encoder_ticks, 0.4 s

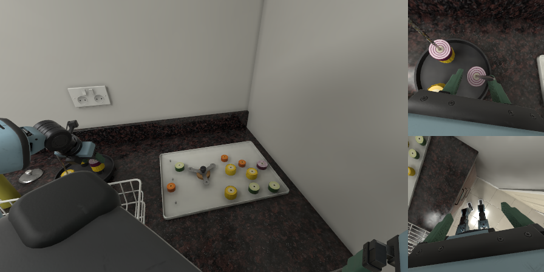R joints 170 18 -134 136 136 -46 74, 263 -111 271, 16 0 -99, 0 -100 0, 110. L joints 92 113 -102 103 73 -47 -149, 267 704 85, 41 26 -87, 55 -84 1, 57. Torso joints 522. Base. Head 35 34. Camera 77 51 554, 68 47 -56, 57 -82 0
3977,2250,523,3596,3590,1521,2890,110,3095,3334,882,3221,2876,1508,355,57,522,0,0,2048,2445,2436

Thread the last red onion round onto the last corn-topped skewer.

3978,2250,522,3597,3590,1521,2890,110,3092,3345,925,3232,2894,1470,340,57,522,0,0,2048,2444,2436
